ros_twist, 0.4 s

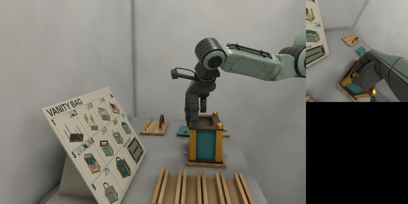R 627 201 155, 1 0 -100, 17 -98 0, 12, tips 19 39 148, 31 70 150, 8 71 149, -13 52 67. Base. Camera 616 1001 373, 18 -97 -18, -98 -18 -1

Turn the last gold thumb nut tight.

twist: {linear: {x: 0.001, y: -0.002, z: -0.001}, angular: {x: 0.00, y: 0.00, z: 0.16}}
gripper: {position: 0.016}
thumb: {thumb_x: -0.004, thumb_y: -0.021, thumb_z: 0.006}
index: {index_x: 0.003, index_y: 0.014, index_z: 0.003}
middle: {middle_x: 0.001, middle_y: 0.010, middle_z: 0.003}
ring: {ring_x: 0.000, ring_y: 0.000, ring_z: 0.000}
cmd_vel: {linear: {x: 0.000, y: 0.000}, angular: {z: 0.000}}
